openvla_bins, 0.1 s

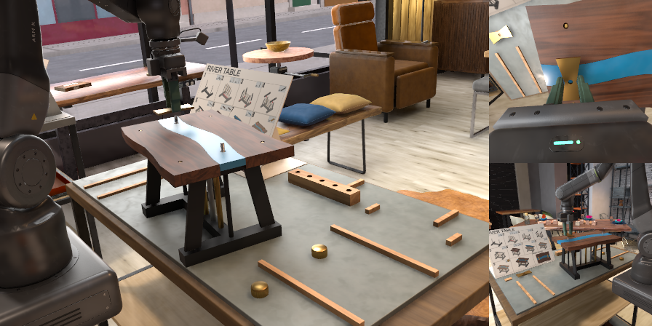R -166 -135 1159, 8 93 35, 46 28 -84, 25. Base. Camera 532, -8 -93 -35

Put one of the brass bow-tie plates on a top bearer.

128 129 128 128 128 128 0 128 128 128
